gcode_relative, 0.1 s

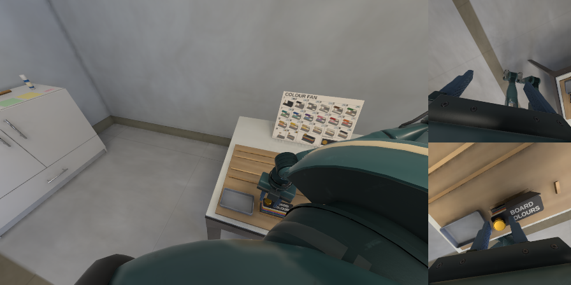R 198 -369 84, 1 0 -100, -90 -43 -1, 40. L 405 340 400, 0 0 -100, 0 -100 0, 110. Base. Head -35 41. Camera 99 -48 611, 62 -43 -66, -57 -82 0

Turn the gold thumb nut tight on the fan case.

T1 G91 G1 X0.0 Y0.0 Z6.0
